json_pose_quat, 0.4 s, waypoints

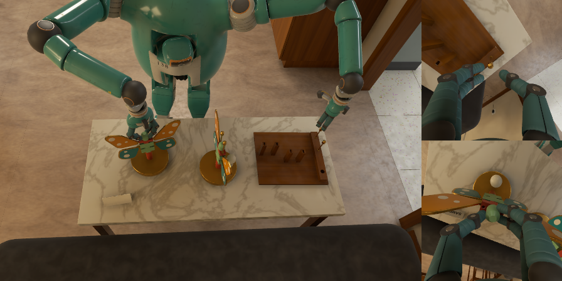R 444 -72 193, 0 1 -100, -63 78 0, 16, tips 0 -17 145, 12 16 146, -12 16 146. L 289 605 147, 0 0 -100, -78 62 0, 26, tips 0 22 145, 12 -21 146, -12 -21 147. Base. Camera 1024 142 1193, -50 2 -86, -7 100 6
{"right": {"position": [0.444, -0.072, 0.193], "rotation": [0.003, -0.333, 0.943, 0.003], "gripper": 0.016, "thumb": [0.000, -0.017, 0.145], "index": [0.012, 0.016, 0.146], "middle": [-0.012, 0.016, 0.146]}, "left": {"position": [0.289, 0.605, 0.147], "rotation": [0.000, -0.433, 0.901, -0.002], "gripper": 0.026, "thumb": [0.000, 0.022, 0.145], "index": [0.012, -0.021, 0.146], "middle": [-0.012, -0.021, 0.147]}, "base": [0.000, 0.000, 0.000]}

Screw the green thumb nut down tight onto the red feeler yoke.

{"right": {"position": [0.443, -0.073, 0.194], "rotation": [0.002, 0.111, 0.994, 0.006], "gripper": 0.001, "thumb": [0.000, -0.008, 0.141], "index": [0.012, 0.009, 0.144], "middle": [-0.012, 0.009, 0.144]}, "left": {"position": [0.289, 0.605, 0.146], "index": [0.012, -0.020, 0.146]}}
